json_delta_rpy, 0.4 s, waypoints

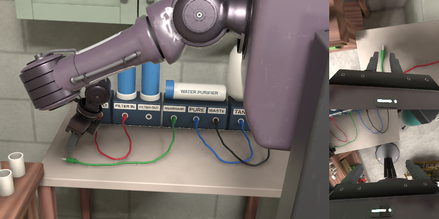R 373 44 588, 0 0 -100, 0 -100 0, 110. L 350 582 64, 5 42 -91, 99 -11 0, 28. Base. Camera -613 203 686, 89 10 -44, 14 -99 4

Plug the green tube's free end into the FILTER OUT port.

{"right": {"position": {"x": 0.3, "y": -0.4, "z": 0.0}, "rotation": {"roll": 0.0, "pitch": 0.1, "yaw": 0.0}}, "left": {"position": {"x": -1.7, "y": 0.7, "z": -46.0}, "rotation": {"roll": 1.4, "pitch": -0.2, "yaw": 1.1}}}
